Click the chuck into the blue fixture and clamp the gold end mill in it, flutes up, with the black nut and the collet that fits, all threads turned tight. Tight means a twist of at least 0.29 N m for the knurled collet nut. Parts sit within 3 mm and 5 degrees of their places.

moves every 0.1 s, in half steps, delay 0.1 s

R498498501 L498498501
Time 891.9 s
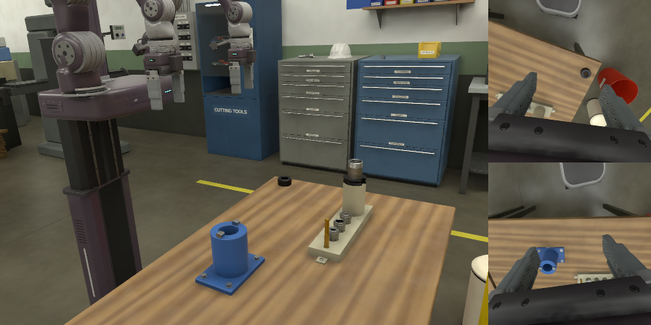C519 R447543498500600500538500592094e404431511 L493545563499600500537500593094e453436586

B503498500
B512493500
B523485500
B534478500
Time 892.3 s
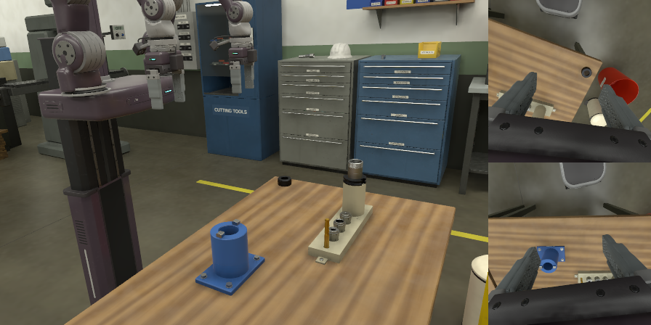C519 R449542495501600499538500592094e408431506 L495544560500600500537500593094e456436581

B542473500
B548469499
B551467499
B550468500
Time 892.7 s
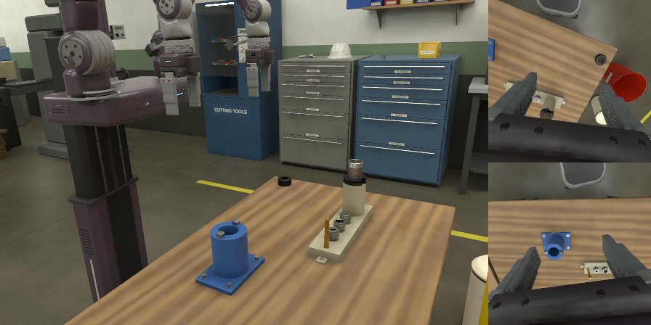C519 R464543473500600500539500592094e421431487 L511545538499600501538500593094e470436561

B548469500
B544472500
B535478500
B525484500
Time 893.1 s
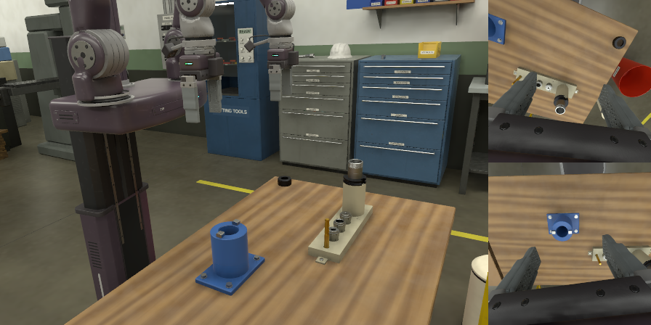C519 R478543452500600501539499592094e434431468 L525545517499600501538500593094e483436543

B514491500
hold
hold
hold
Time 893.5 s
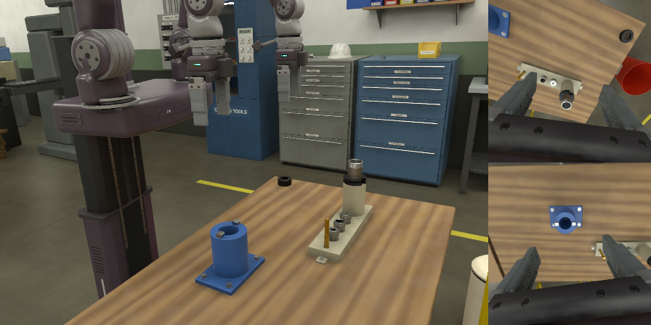C519 R478543452500600500539500592094e436431465 L525545517499600500538500593094e485436540

hold
hold
hold
hold
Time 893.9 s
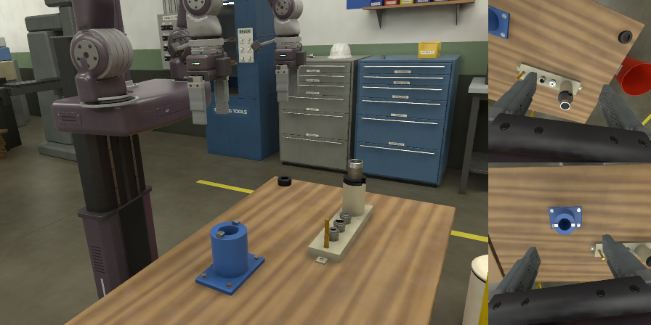C519 R479543451500600500539500592094e437431465 L526545516499600501538500593094e485436540

hold
hold
hold
R491498493 L507506497500502500500
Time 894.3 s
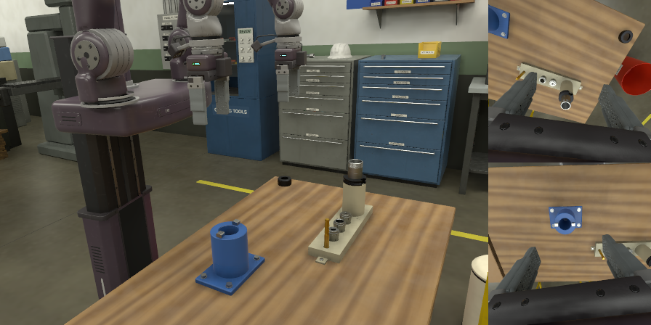C519 R479543451500600500539500592094e437431465 L526545517499600500538500593094e485436540

R481500484 L519514493500504500500
R463500469 L534526489500510500500
R445500456 L548538484500514500500
R430498445 L561548481499516498500
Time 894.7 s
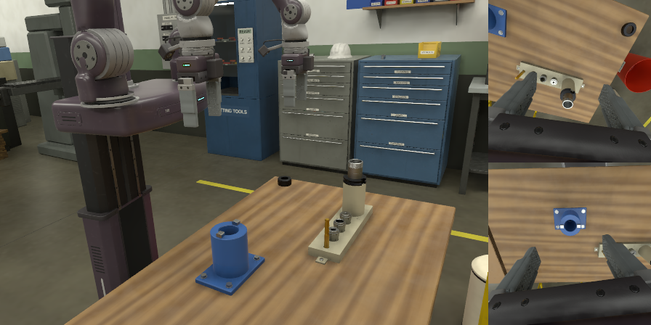C519 R470543443501600501539499592094e432430464 L535552513499600500545500589094e493441536

R423498437 L567552479499518498462
R421498436 L560546482499518498500
R419500436 L546536487499516498500
R418500434 L531524491499512498500
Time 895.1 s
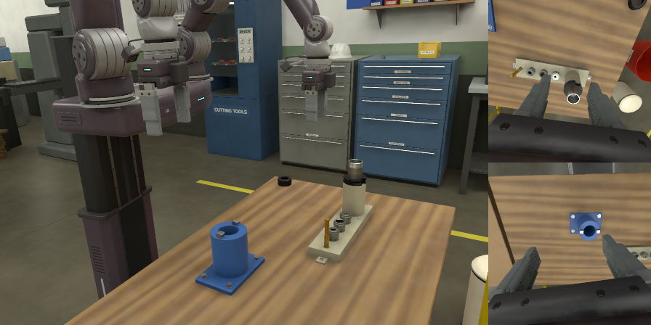C519 R455543431501600501538499592094e426430462 L546561510498600501555500584056e505452531

R418498434 L521516494499508498500
R418498434 L527520492499508496500
R418498434499500503500 L538530488499512498500
R420498434 L553542482499516498500
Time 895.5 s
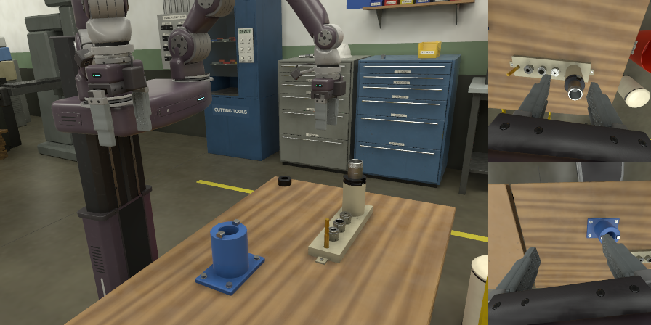C519 R437543417502600501538498592094e423430457 L553566508499600500561500579056e511459529

R422498433 L565550480499518498500
R428498439 L566550482499518498500
R438498448 L556544485499516498500
R453498466 L539530490499512498500
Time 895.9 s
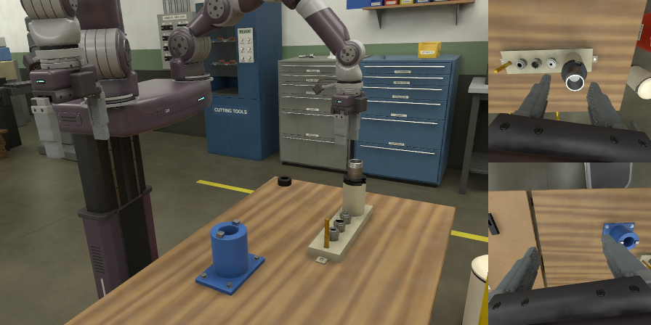C519 R421543402501600501538499592094e420432448 L568578503499600500572501570056e520474526

R467498480 L524518495
R482498492 L511506500499502498500
L503500501
hold
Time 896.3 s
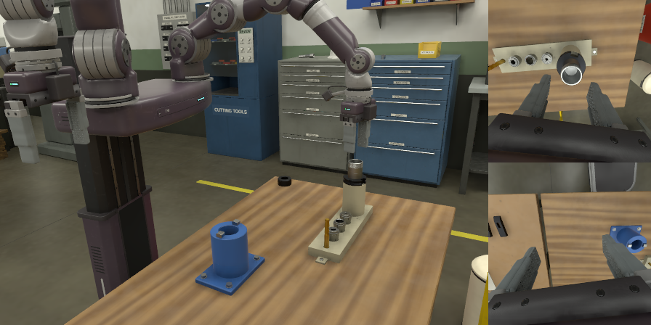C519 R418543400500600500538499592094e419432446 L570579503500600500573500568056e522478526

hold
hold
hold
L497498503
R498496505 L497496503
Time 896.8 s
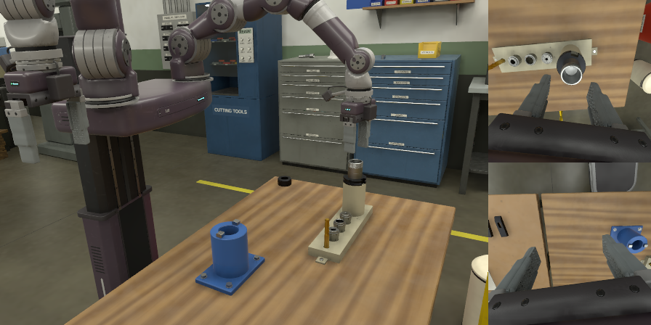C519 R418543400500600500538500592094e419432446 L570579503500600500573500568056e521478526

hold
R499498503
hold
hold
L500508504
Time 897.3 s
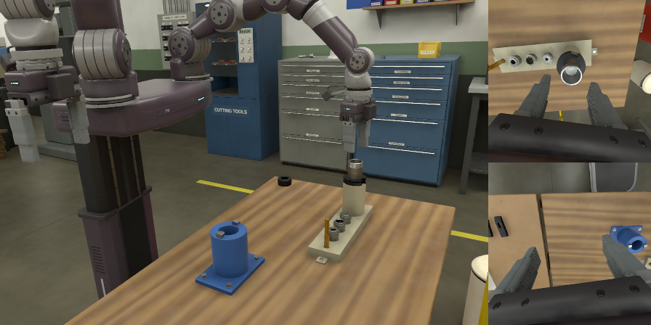C519 R418543401500600500538500592094e419432446 L570579503500600500573500568056e521478526

L500520504
L500536506
L502546506
L501548504
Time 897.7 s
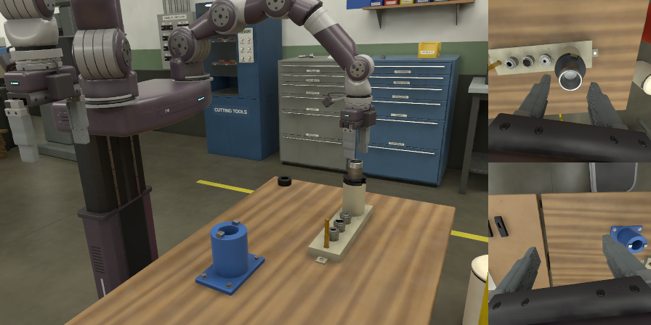C519 R418543401500600500538500592094e419432446 L570588503499600500573500568056e523483525

L499544503
L499540503
L499540503
L499532503
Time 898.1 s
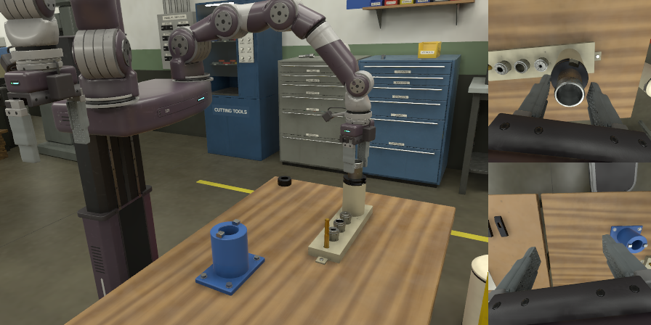C519 R418543401500600500538500592094e419432447 L570596503499600500573500568056e525491524

L499522503
L499512503
hold
hold
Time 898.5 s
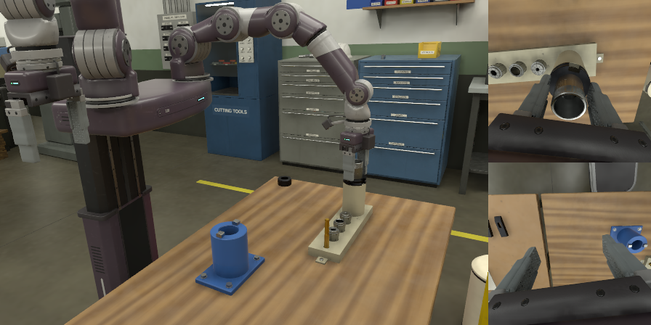C519 R418543401500600500538500592094e419432447 L570600503500600500573500568056e525494524

L499498503499500498460
L499498503499500498460
L499498503500502500460
L499500503500502500490
L499498503500500500490
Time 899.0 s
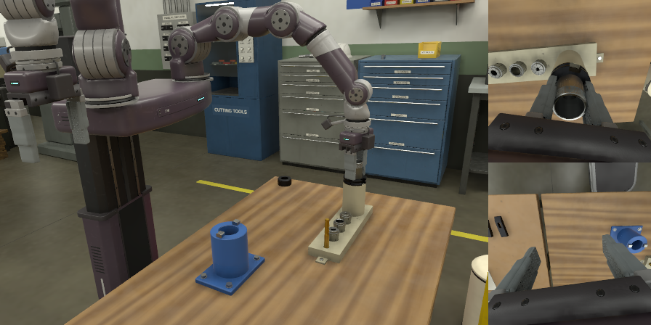C519 R418543401500600500538500592094e419432446 L570600503500600500573500568039e525493524

L499498503500500500490
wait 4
L499490503
L499478503
L501454502
L500428500
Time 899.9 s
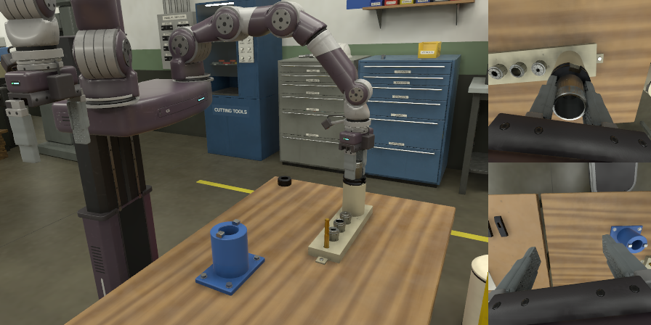C519 R419543401500600500538500592094e419432447 L570598504499600500573500568039e525490525

L498412501
L496398501
L498398501
L497406497
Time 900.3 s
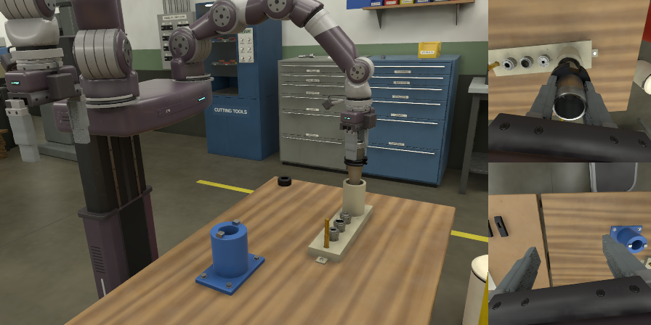C519 R418543401500600500539500592094e419432447 L570580504500600500573500568039e521476526

L486424490499504498500
L471446481499510498500
L450466468500518500500
L432482455500526500500
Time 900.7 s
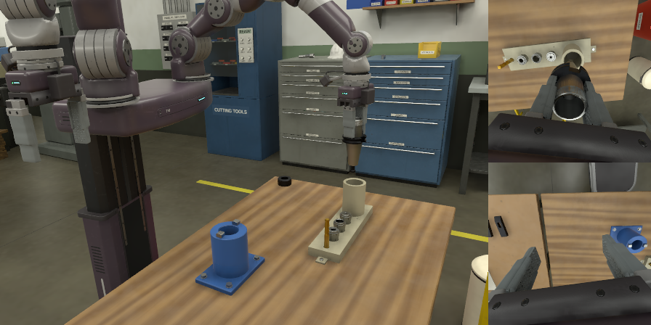C519 R419543401500600500538500592094e419432447 L566568500500600500577500564039e515467525

L418490445500532500500
L414492442500534500500
L414492442500536500500
L415494444501536502500
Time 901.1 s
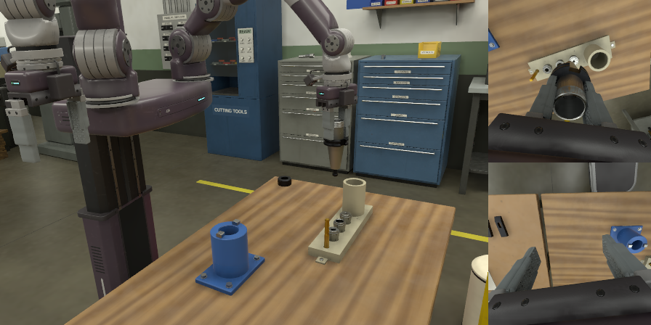C519 R418543401500600500538500592094e419432447 L549567488501600500590499544039e506462518

L415492444499536503500
L416494446498536501500
L418492445500536500500
L416492446500536500500
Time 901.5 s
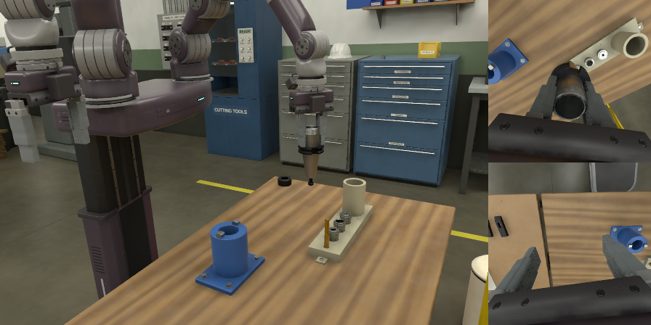C519 R418543400500600500538500592094e419432447 L531568476500600500598500518039e496460510

L418492445500536500500
L418494447500536500500
L416496446498538501500
L415498444498538501500
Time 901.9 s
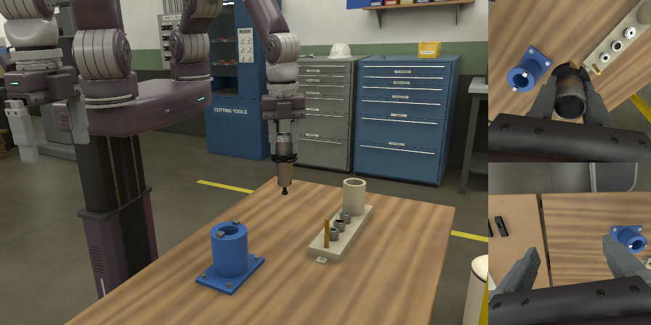C519 R418543400500600500538500592094e419432447 L513568463500600500600500490039e486460503

L414498442500536500500
L414498442500534500500
L418498447498532501500
L429498454498528501500
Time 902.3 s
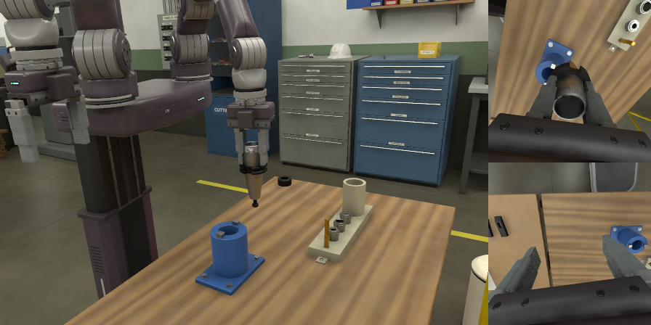C519 R418543400500600500538500592094e419432447 L493570449500600500592500461039e476463496

L450506468500520500500
L467514480500510500500
L484516491498504501500
L495512498
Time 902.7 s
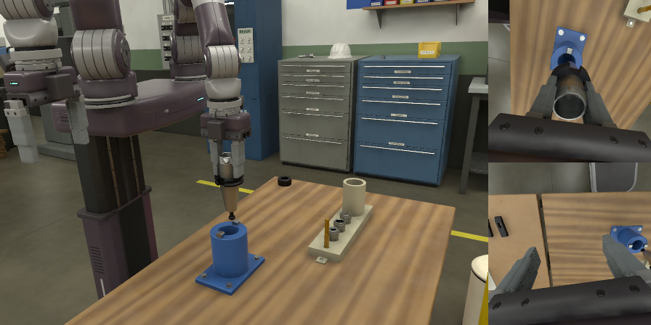C519 R418543400500600500538500592094e419432447 L485573443499600500588501453039e472467492

L499504503
hold
hold
hold
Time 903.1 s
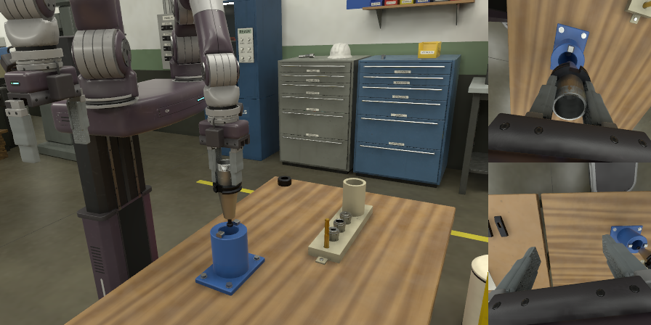C519 R418543400500600500538500592094e419432447 L485576443499600500588500452039e472469491

L498500505
L496514506
L495534508501498497500
L495550508
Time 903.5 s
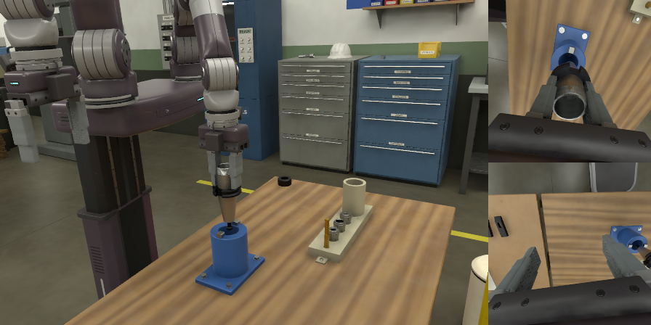C519 R418543400500600500538500592094e419432447 L484582444500600500588500453039e472472490

L494558507
L495556504
L497546503
L499530503
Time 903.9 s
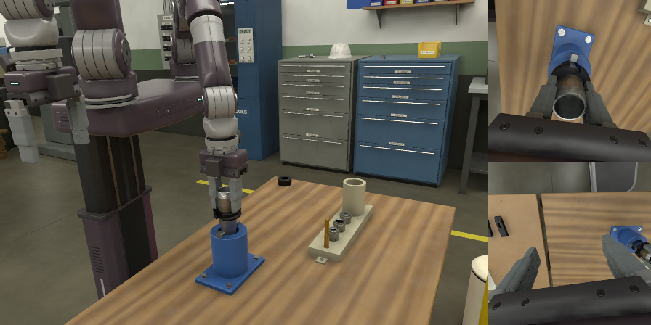C519 R418543400500600500538500592094e419432447 L484594444500600500588500453039e473482486

L499518503
L498516505
L499516503
L499514503
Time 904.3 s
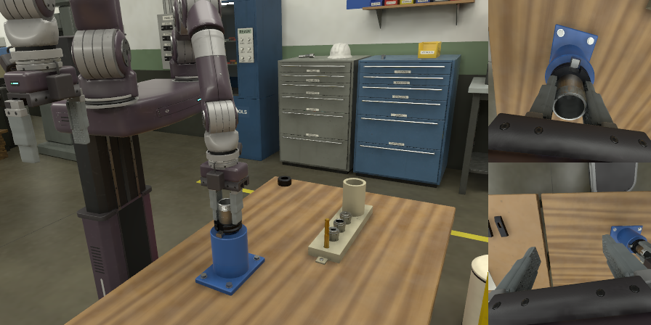C519 R418543401500600500538500592094e419432447 L484601444500600500588500453039e473487484

L499510503
L500514504
L500520504
L500524504
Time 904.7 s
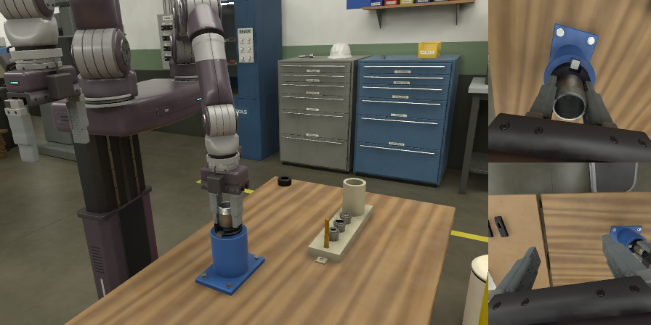C519 R418543401500600500538500592094e419432446 L484601444500600500588500453039e474488484

hold
hold
L498514505
L498506505
